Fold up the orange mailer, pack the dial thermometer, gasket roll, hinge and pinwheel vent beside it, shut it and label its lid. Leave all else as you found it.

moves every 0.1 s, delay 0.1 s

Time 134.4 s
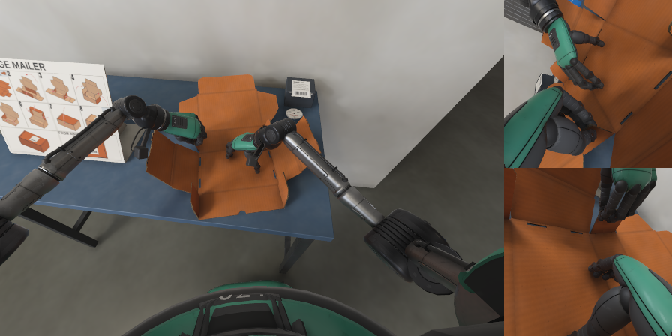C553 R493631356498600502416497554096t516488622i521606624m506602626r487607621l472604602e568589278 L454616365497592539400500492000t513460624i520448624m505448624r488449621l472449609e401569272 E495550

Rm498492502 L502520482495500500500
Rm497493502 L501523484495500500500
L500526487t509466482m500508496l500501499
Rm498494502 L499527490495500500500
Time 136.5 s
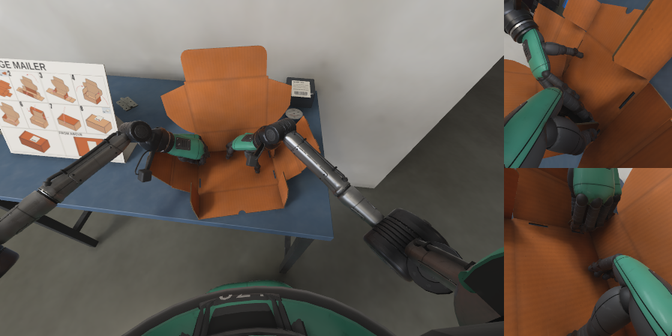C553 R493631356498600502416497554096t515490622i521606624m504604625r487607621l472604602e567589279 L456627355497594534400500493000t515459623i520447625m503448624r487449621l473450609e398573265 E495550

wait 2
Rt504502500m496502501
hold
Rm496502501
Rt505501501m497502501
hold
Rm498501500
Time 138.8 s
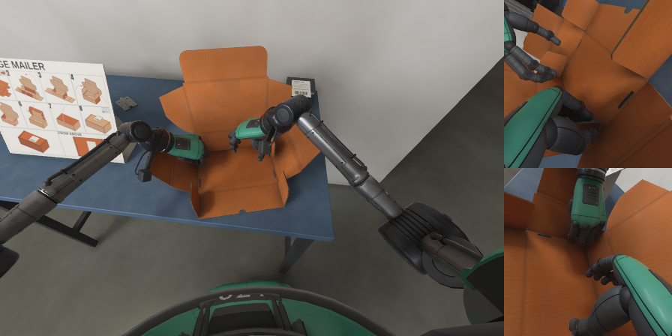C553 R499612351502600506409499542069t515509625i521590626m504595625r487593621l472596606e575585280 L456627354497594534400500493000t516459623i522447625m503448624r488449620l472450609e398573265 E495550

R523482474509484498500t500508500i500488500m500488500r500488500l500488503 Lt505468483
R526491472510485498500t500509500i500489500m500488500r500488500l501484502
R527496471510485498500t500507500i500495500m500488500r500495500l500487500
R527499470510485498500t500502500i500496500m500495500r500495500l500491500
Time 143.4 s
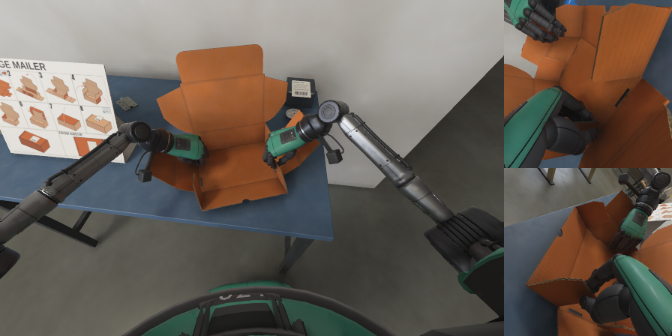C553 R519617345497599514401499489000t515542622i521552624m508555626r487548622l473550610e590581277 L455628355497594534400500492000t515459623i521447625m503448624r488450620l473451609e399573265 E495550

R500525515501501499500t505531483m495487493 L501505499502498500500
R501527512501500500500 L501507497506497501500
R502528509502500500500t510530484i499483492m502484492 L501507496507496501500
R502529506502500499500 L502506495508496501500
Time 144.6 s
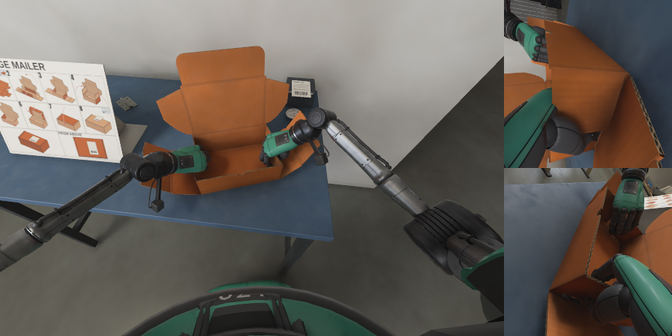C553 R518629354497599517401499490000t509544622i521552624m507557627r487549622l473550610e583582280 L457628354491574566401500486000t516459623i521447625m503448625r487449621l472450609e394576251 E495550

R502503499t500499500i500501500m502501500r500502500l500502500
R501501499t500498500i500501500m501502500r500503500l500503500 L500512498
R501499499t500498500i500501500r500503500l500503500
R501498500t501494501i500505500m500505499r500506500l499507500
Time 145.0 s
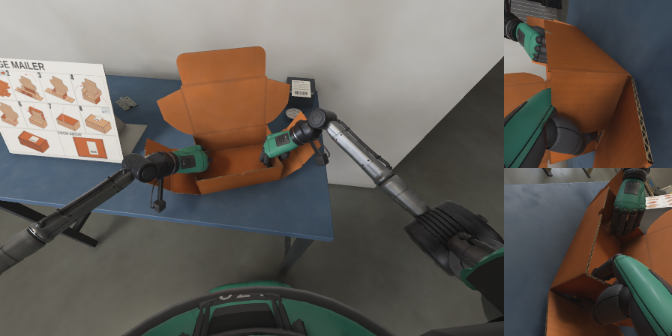C553 R518629353498599517401499490001t509542622i521555625m508560628r486551622l473552610e584582279 L458628354491574567401500486000t516458623i522446625m505448625r487449621l473450609e394576251 E495550

R500497501t504489502i500510500m499509498r500516499l499512500
R500495501t505490502i499511499m496509498r501514499l500513500
R500486498500501500500t504493501i500507500m497503498r502513499
R501475497499502500500t503496501i500502500m497498499r501504500l501505500
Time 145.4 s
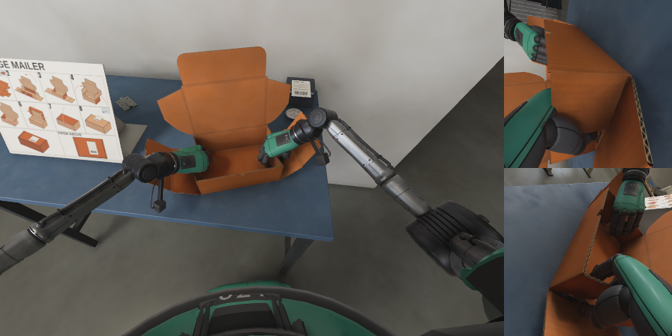C553 R518628353498599517401500489019t512532623i521564625m507568626r487564622l472564610e584582279 L458628354491574567401500486000t516458623i522446625m505448625r487449621l473449609e394576251 E495550

R502463495498503500500t502492501i500505501m499502500r500506500l500508500
R503455495498505500500t501495500i500502500m499502500r500501500l500504500
R507454496498509500500t500491500i500507500m500507500r500506500l500508500
R513456499498511501500t500488500i500511500m500511500r500510500l500510500
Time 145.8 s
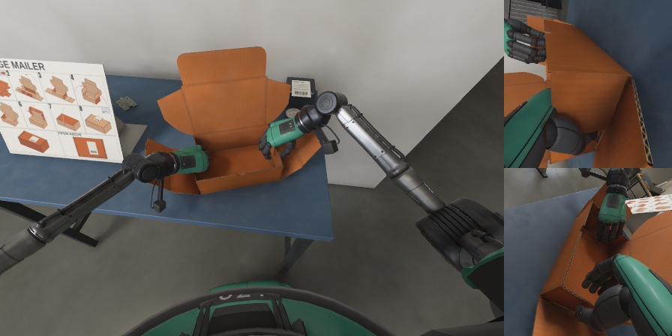C553 R519613351499599515400499494030t515525624i521570625m504570625r488571621l472572610e588579280 L458628354491574567401500486000t516458623i522446625m505448625r487449621l473449609e394576251 E495550

R523462503499513503500t500484500i500516500m500515500r500514500l500516500
R532470507500515505500t500487500m500512500r500512500l501510500
R535476509501516505500i500507500
R533479509501515504500l500501499
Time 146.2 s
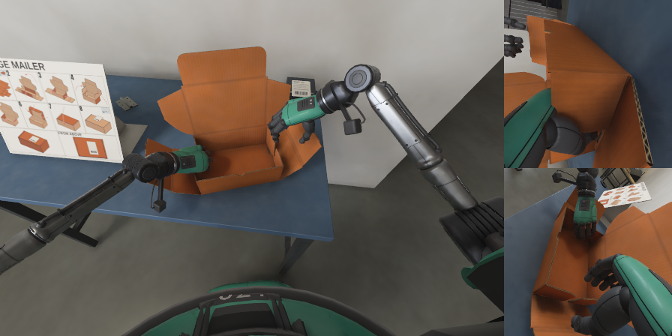C553 R529596352497599515401495514059t515510624i521584625m504584625r488584621l472588610e596575277 L458628354491574567401500486000t516458623i522446625m505448625r487449621l473449609e394576251 E495550

R526483507500511504500
R518488505500508503500l499503499
R509495503
R503498501l499503499
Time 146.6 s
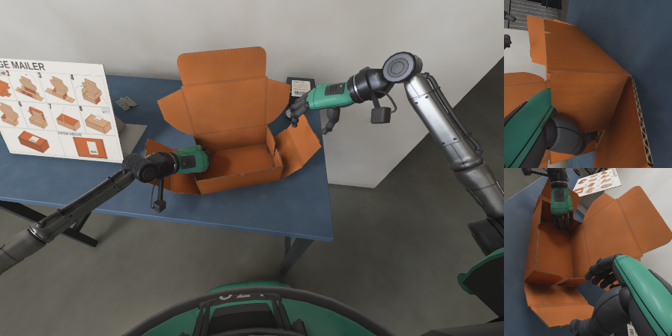C553 R540589355494598516406489531065t515507624i521587625m504586625r488587621l473586610e602573273 L458628354491574567401500486000t516458623i522446625m505448625r487449621l473449609e394576251 E495550

Rl499504499
hold
R501501502l500503499
R509503507501500501500
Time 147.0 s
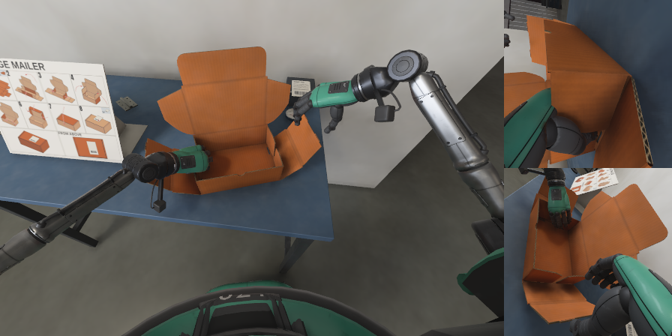C553 R541588355494598516406489532065t515507624i521587625m504586625r488587621l472589609e602573273 L458628354491574567401500486000t516458623i522446625m505448625r487449621l473449609e394576251 E495550

R520505514502500502500
R530507520503499503500
R536509524503499504500
R537514525503499505500
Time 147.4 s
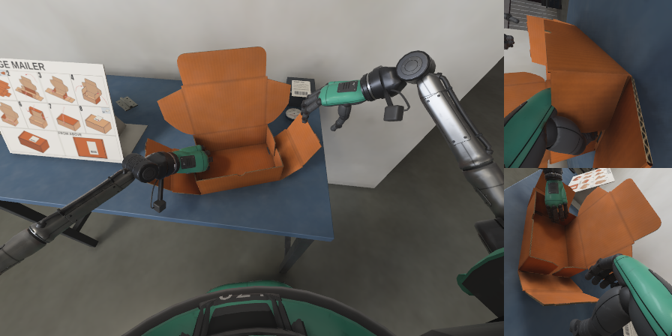C553 R549590360491598519406486531065t515507624i521587625m504586625r488587621l473590609e603572272 L458628354491574567401500486000t516458623i522446625m505448625r487449621l473449609e394576251 E495550

R534521522503499505500
R523532515503500505500
R511539509502500504500
R494534503503498504500
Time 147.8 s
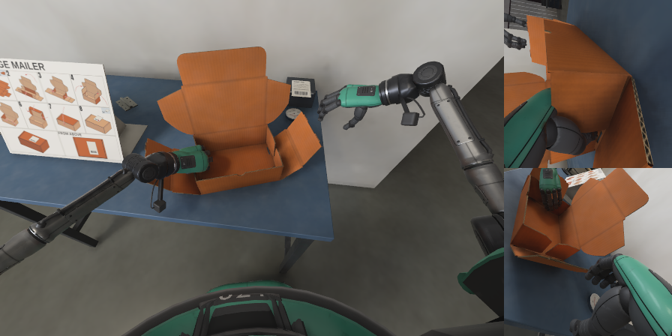C553 R563599369483596523407477529065t515507624i521587625m504586625r488587621l473590609e601573273 L458628354491574567401500486000t516458623i522446625m505448625r487449621l473449609e394576251 E495550

R482522500504497504500
R480510500503495503500
R482500501503492502500
R476491500503489503500
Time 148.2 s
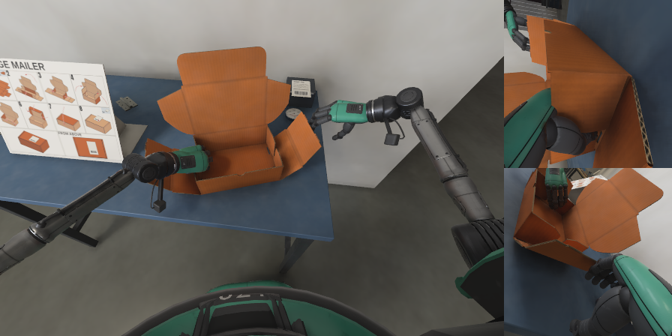C553 R557610370476594526408470524065t515507624i521587625m504586625r488587621l473590609e597578273 L458628354491574567401500486000t516458623i522446625m505448625r487449621l473449609e394576251 E495550

R468485498503488504500
R461484496503488505500
R458487495504488506500
R457494495504489508500
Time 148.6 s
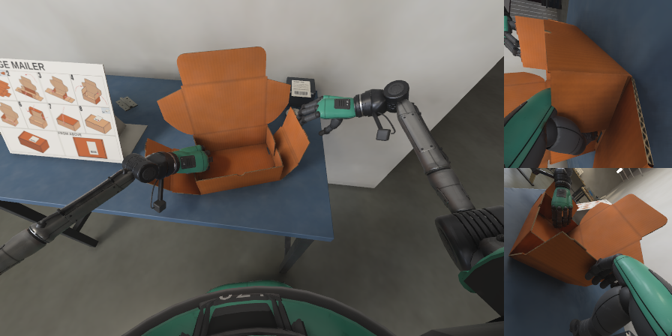C553 R544605369466591526407464506065t515507624i521587625m504586625r488587621l473590609e592578277 L458628354491574567401500486000t516458623i522446625m505448625r487449621l473449609e394576251 E495550

R458502495503490511500
R462511495503492513500
R467517496503495513500
R472520495502498510500
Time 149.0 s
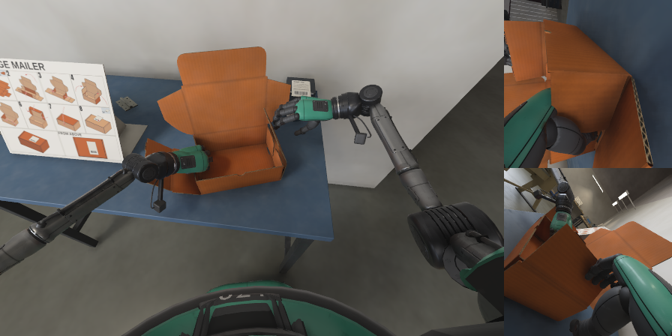C553 R526604367449583525414450490065t515507624i521586625m504586625r488587621l473590609e583582279 L458628354491574567401500486000t516458623i522446625m505448625r487449621l473449609e394576251 E495550

R476520495501500506500
R480518496502501499500
R485516496503501491500t500501500i501500500r500499500l500498500
R491512497503501487500t501506500i500496500m500499500
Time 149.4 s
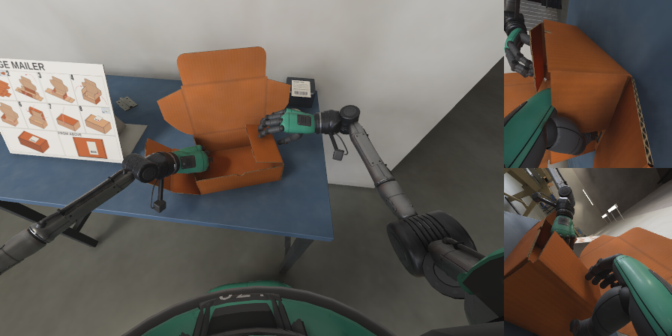C553 R515612365442577526419443488065t515507624i521587625m504586625r488587621l473590609e576587277 L458628354491574567401500486000t516458623i522446625m505448625r487449621l473449609e394576251 E495550

R496510498503500485500t501509500i500494500m500498500r500494500l500494500
R498510499503499484500t500501500i500499500m500499500r500499500l499500500
R498509499502499483500t500499500i501500500m500498500r500498500l500498500
R498508499501499485500m500495500r500497500l500497500
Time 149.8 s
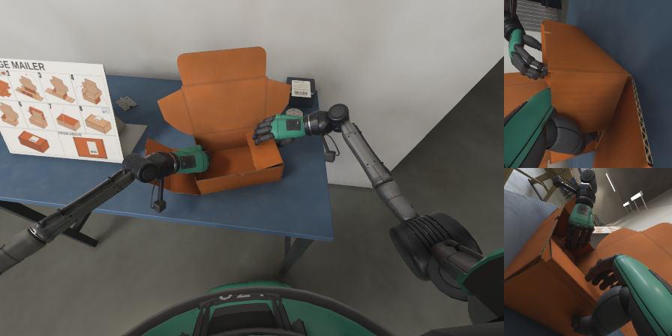C553 R513617364459586530409462485057t515512624i520583625m504585625r488583621l473585609e578586277 L458628354491574567401500486000t516458623i522446625m505448625r487449621l473449609e394576251 E495550

R499508499501498487500
R500508499501498488500t500507500i500496500m500499500r500496500l500497500
R500507500501499489500t500508500
R501508500500499491500t500508499i500495500m500500499r500497500l500498500
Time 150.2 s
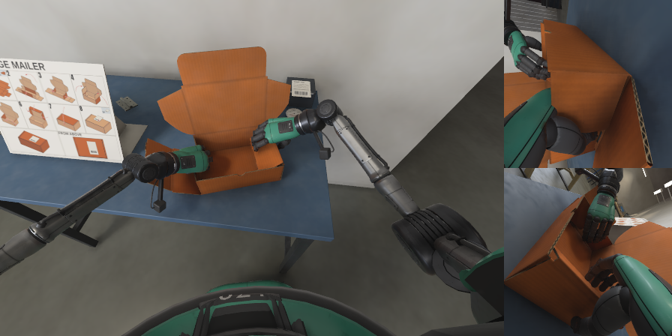C553 R513621363477592531403482483056t515511624i521584625m504581625r488580621l473582609e579584279 L458628354491574567401500486000t516458623i522446625m505448625r487449621l473449609e394576251 E495550

R502508500500499493500t500506499i500495500m500497499r500496500l500497500
R502508500500499494500t500505500i500495500r500496500l500496500
R502508500500498494500t500504500i500495500m500497500r500497500
R502507501500498495500t500504500i501496500m500497501r500497500l500497500
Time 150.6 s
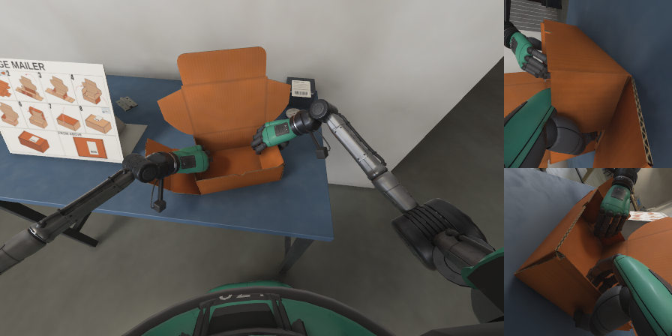C553 R515624363487594531402493481044t515520624i520579625m504580624r488576622l472578609e579583281 L458628354491574567401500486000t516458623i522446625m505448625r487449621l473449609e394576251 E495550

R502506501499499497500t500503500i501496500m500497501r500497500l500497500
R503506501499499498500t500503500i500496500m500497500r500497500l500497500
R504507501500499498500t500503500i500495500m500497500r500497500l500497500
R504508501500499498500t500503500i500495500m500497500r500497500l500497500
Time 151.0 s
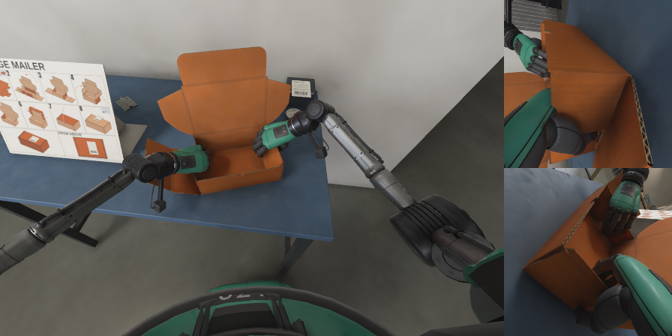C553 R516626363492595530402498479037t515524624i521576625m504576625r488572622l472575609e578582282 L458628354491574567401500486000t516458623i522446625m505448625r487449621l473449609e394576251 E495550

R504510501t500503500i500495500m500497500r500497500l500497500
R504508501t500504499i500494499m500497499r500497500l500497500 L498512498505500501500
R504505501t500506498i500493499m500496499r500499500l500497500
Rt500506498i500492499r500499500
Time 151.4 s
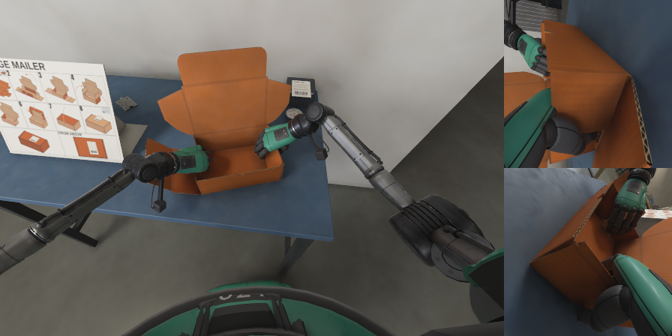C553 R517629363493595530402499478030t515528624i521574625m504573625r488570622l472571609e578582282 L458628354491574567401500486000t516458623i522446625m505448625r487449621l473449609e394576251 E495550

R503501502t500505499m500497500r500499500
R503500502t501505499i500492499m500497500r500498500l500499500
R503499501t501506499i500492499m500496500l500499500
R504498501t501507498i500490498m500495499r500497499l500498500
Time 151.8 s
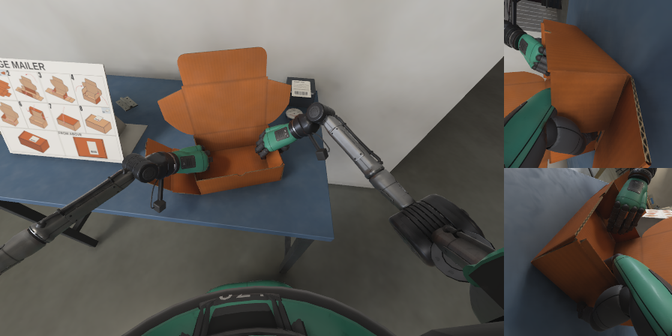C553 R517629363493595530402500478024t515532622i521572625m504571625r488569622l472569609e578582282 L458628354491574567401500486000t516458623i522446625m505448625r487449621l473449609e394576251 E495550

R503497502t500508498i500490498m500495499
R503498502502501500500t500509498i500489498m500494499r500497499l500498500
R502498501503501501500t500509498i500488498
R502499501503500501500t501510497i499488497m500493498l500498500
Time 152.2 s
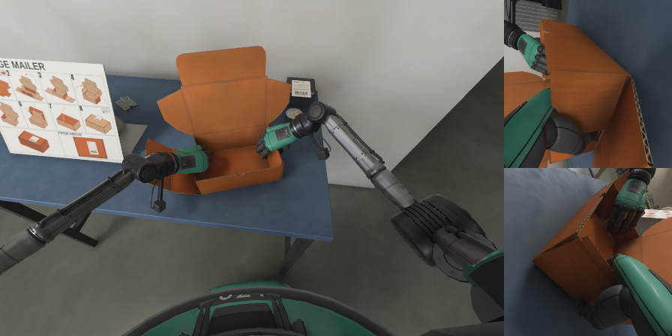C553 R518629363493595531402500478019t516535622i521570625m504569625r488568621l472567609e579582282 L458628354491574567401501486000t516458623i522446625m505448625r487449621l473449609e394576251 E495550

Rt501511496i499487497m500493498r500497500l500498500
Rt501513496i499487497m500493498l500498500
R501499502500501500500t502513496i500487497m500493498
Rt502514495i500487496m500493498r500497499l501498500
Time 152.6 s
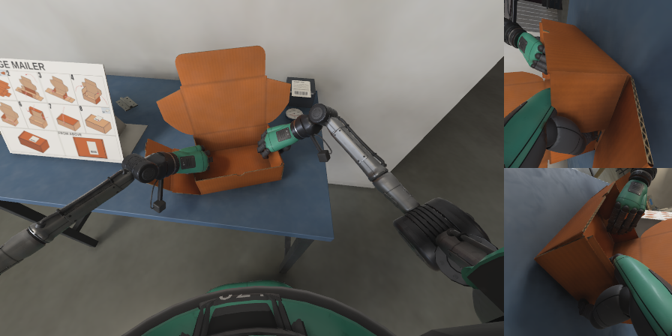C553 R518629363492594533403500478015t515537622i521567625m504567625r487566621l472565609e580583281 L458628354491574567401501486000t516458623i522446625m505448625r487449621l473450609e394576251 E495550

Rt502516494i499486496m501492497r500496499
Rt502516494i499485496
Rt502517493i499485495m500492497l500499500
Rt503519492i499485495m500492497r501496499l500499500
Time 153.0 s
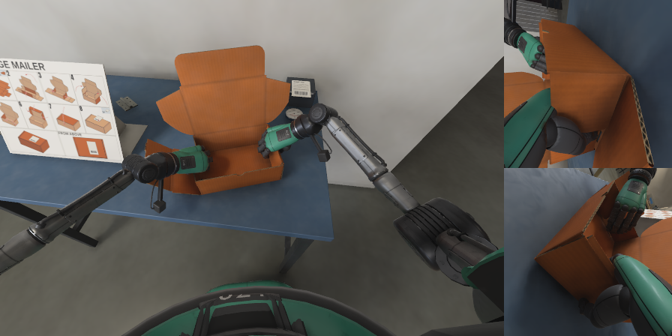C553 R518628363493594533402500478012t515538622i521565625m504565625r487564621l473563609e580583281 L458628354491574567401501486000t516458623i522446625m505448625r487449621l473450609e394576251 E495550

R500500501t502516494i499488496m500493498r501497499
R498502501499500500500t501506498i500496499m500498499r500499500
R496503500498500500500t500499500i501502500m500502500r499501500l500501500
R496503500498500500500t500498500i501503500r499502500l500502500
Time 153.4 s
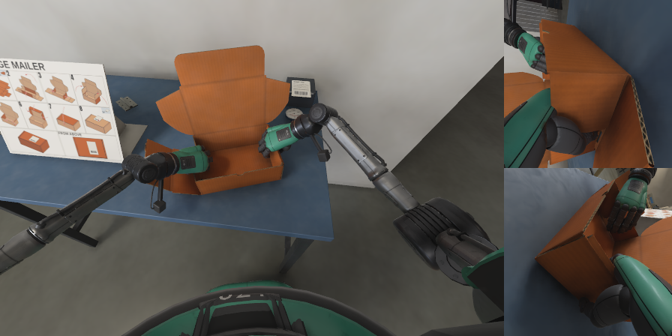C553 R518629363493594533402500479009t515539622i520563625m504563625r488563621l473562609e579583281 L458628354491574567401501486000t516458623i522446625m505448625r487450621l473450609e394576251 E495550

R496503500498500500500t500498501i500499500m500499500r500501500l500499500
Rt502514496i499490498m500495499r501499500
R499501501t504528488i499482494m500491497r501497499
R500501501t505535483i499482493m500491497r500496499
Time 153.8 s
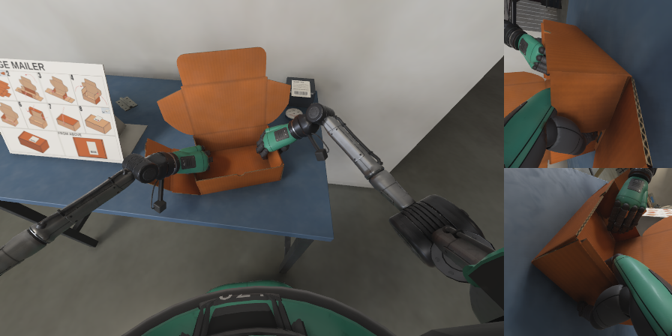C553 R517630363493595530402500479015t515534623i521564625m504564625r487565621l472562609e578582282 L458628354491574567401500486000t516458623i522446625m505448625r487449621l473450609e394577251 E495550

R499500500t505531484i500484494
R498499499t505528486m500493498
R498499499m501493497r500498500
R498499499
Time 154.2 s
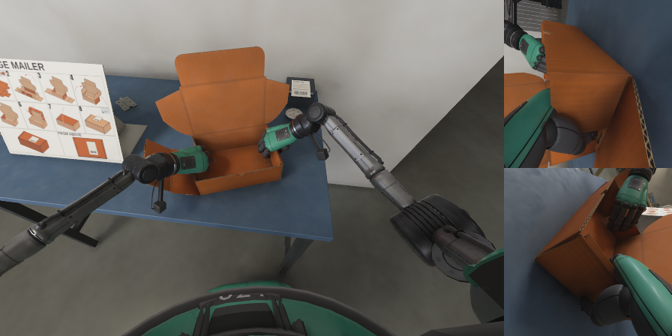C553 R518630364494595530402500479004t515541621i521560624m504561624r487562620l473562609e578582282 L458628353491574567401500486000t516458623i522445625m505448625r487450620l473450609e394577251 E495550

R499498499r501497499
R499497499
R499498500
R499499500501500501500
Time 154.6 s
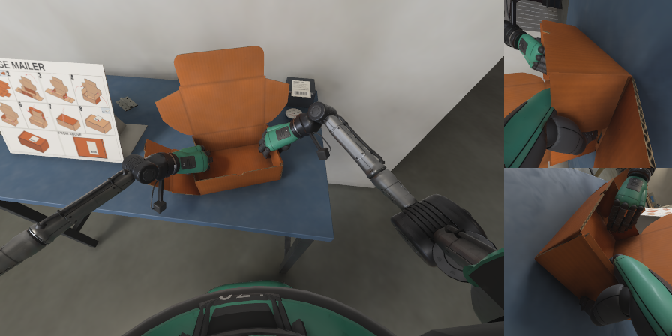C553 R518629363494595530402500479004t515542622i522560624m505561624r488561621l473562609e579582282 L458628353491574567401501486000t516458623i522445625m505448625r487450620l473450609e394576251 E495550

R499499499503500501500
hold
hold
hold
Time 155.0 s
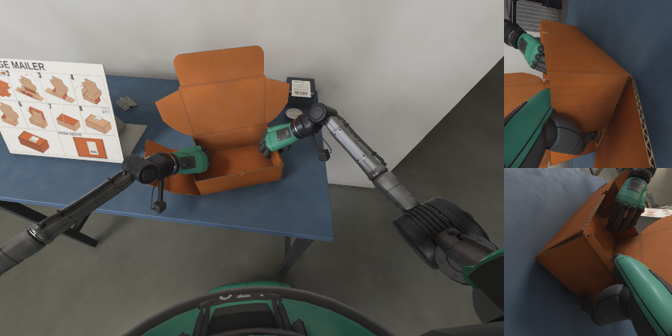C553 R518629363493594532402500479004t516542622i522560624m505561624r488561621l473562609e579583281 L458628353491574567401501486000t516458623i522445625m505448625r487450620l473450609e394576251 E495550

R499500500508499502500t503524488i498487495m500494498l500499500
R499501500514499504500t503520491i498490496m500496498r500498500
R499502499517500505500t502516492i499491497
R499503500518500505500t500515494i500493498m499497499r500499500
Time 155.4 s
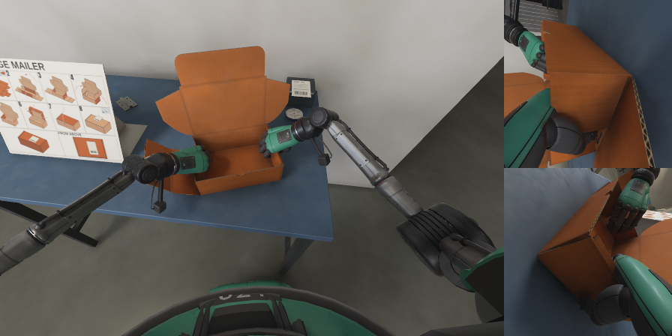C553 R518629363491591541402500478004t517541622i521560624m505561625r488561621l473561609e581584278 L458628353491574567401501486000t516458623i522445625m505448625r487450620l473450609e394576251 E495550

R500505500517500504500t498514494i500495498m499499499
R500509500516499503500t496513494i500497499
R501513500515498503500t495514494m500501500
R501517499513498503500t497512495i500496499m500499500
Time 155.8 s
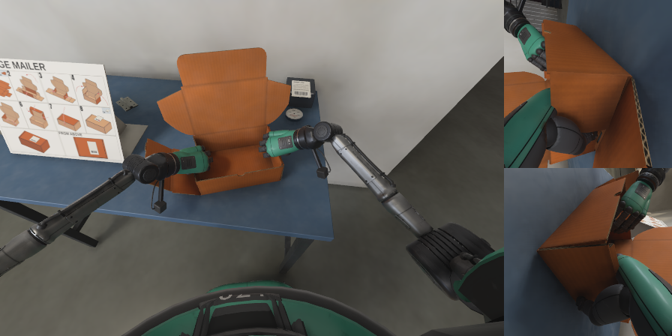C553 R518628365488580558402500480005t520539623i521559624m504560624r488560621l473561609e585587271 L458628354491574567401500486000t516458623i522446625m505448625r487449621l473449609e394577251 E495550

R502521498511498503500
R502523498510497503500t497512496m500499500
R502525498
R502527497t497511496i499497499
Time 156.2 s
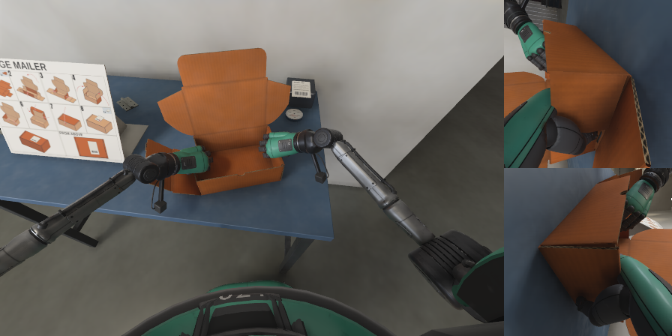C553 R518627366488575565402501481006t520538623i521559624m504560624r488560621l473561609e585588269 L458628354490574567401500486000t516458623i522446625m505447625r487449621l473449609e395577252 E495550

L499511501
Rt498508497i499497499
Rt499503499i500499500
R503526497t500499500i501500500m500501500r500501500l500501500
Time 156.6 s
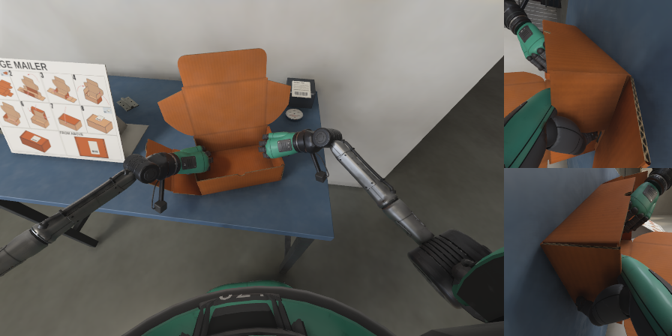C553 R518627367489574566402505479006t520538623i521559624m504560624r488560621l473561609e585588270 L458628354490574567401500485000t517458623i522446625m505447625r487449621l473449609e395577252 E495550

Rt500499500i501501500m500502500r500502500l500502500
Rt500498500i500502500m500503500r500503500l500503500
Ri500502500m500502500r500502500
hold
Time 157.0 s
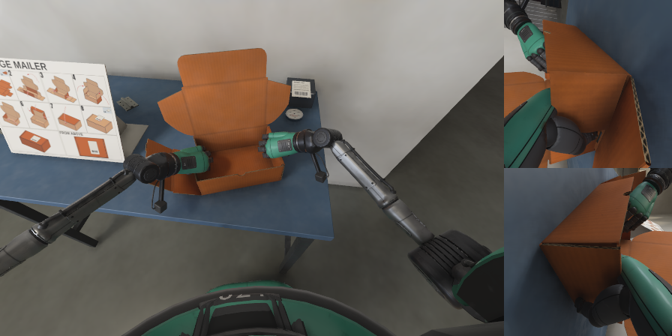C553 R518627367488574566402503480010t520536623i521560624m504562624r488562621l473563609e585588270 L458628354490574567401500485000t517458623i522446625m505447625r487449621l473449609e395577252 E495550

R503524497504499504500t500498500i500501500m500501500r500502500l500502500 L499511502504500501500t502475488i498515494m500507497r501502499
R501514497501500502500t498494501i500504501m500504501r500504500l500506500 L501510502502496500500t501491497i499505498m500502499r500501500
R498504497498501500500t497494501m500503501r500503501l500505500 L502509502499493500500t500501500i500499500m500499500r500499500l500499500
R496498499497500498500t496491501i500507501m500506501r499506501l500507500 L499506502494495499500t500501500i500499500m500499500l500498500
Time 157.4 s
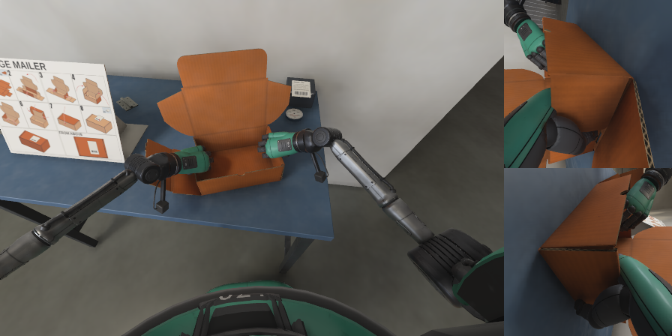C553 R518628365491578561402502482017t519532624i521563625m504565624r488565621l473567609e585588270 L459629353488575565402500482000t517459623i522445625m505447625r488449621l473449609e396578251 E495550

R496495500493500496500t497495500i500503500m500502500r499502501l500502500 L496501502490498498500t500501499i500497500m500498500r500497500l500497500
R497495501490500493500t498492500i500507500m500507500r500506500l500506500 L495499502489499497500t500501499i501496500m500497500r500497500l500497500
R497497500488501492500t499498500i500502500m500502500r500501500l500501500 L496497502489499498500t499505500i500493500m500493500r500492500l500494500
R499498500488502492500t499493500i500507500m500507500r500506500l500506500 L497496502491500498500t499511501i500489500m500490500r500491500l500487500
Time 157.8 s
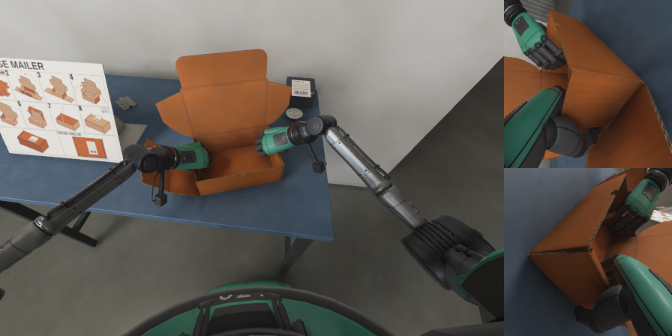C553 R516626364498587550402508482031t516524624i521570625m504570625r488571622l473573610e583586274 L457628353488585552402500478003t517462623i522442625m505444625r488446621l473446609e396577253 E495550

R499499499490501493500t499497500i500503500m500502500r500503500l500502500 L499495501493500498500t499509501i499493500m499491500r500490501
R500500500494501496500t499492500i500508500m500507500r500508500l500507500 L500486496494500499500t499506501r500493501l499491500
R500501500t500497500i500502500m500502500r500503500l500502500 L500473492495499499500t499503500m499497500r500495501l499495500
Rt500493500i500506500m500507500r500507500l500507500 L500461490493496497500t499507500i500494500m500493500r500492500l499492500
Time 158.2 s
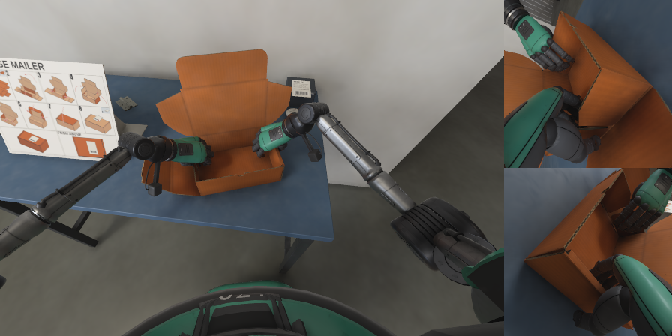C553 R516626363506592539403514482043t515518624i521576625m504576625r488577622l473579610e579583281 L457624351490590543402500478022t515471624i521434625m504435625r488435621l473433609e396575256 E495550

R500501499t500498500i500502500m500502500r500502500l500502500 L499454490491492496500t500503500i500498500m500498500r500497500l500497500
Rt500493500i500507500m500507500r500507500l500507499 L495453491491488495500t500507500i500493500m500494500r500493500l500493500
R500502500t500498500i500502500m500502500r500501500l500501499 L490458490492486494500t500510500i499490500m500490500r500490500l500491500
R500503500t500493500i500507500m500507500r500506500l499506500 L480465490494485494500t500515500i500485500m500485500r500485500l500485500
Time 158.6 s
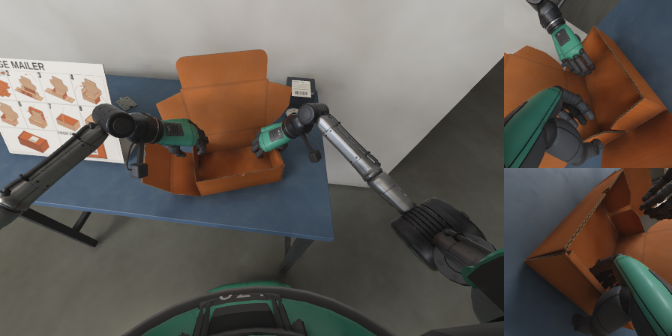C553 R516627363506592539402513482054t515512624i522581625m504581625r487582622l473584609e579583281 L456605347492595531406503465034t515477624i521429625m504429625r487428622l473426609e392570257 E495550

R500505499l500504500 L471471490495485494500t500514500i500487500m500486500r500487500l500489500
R500505498 L466476490496485494500m500492500
R500505497r500502500l500501500 L466480490497485494500l500498500
R501507498 L472484492497488495500l500498500
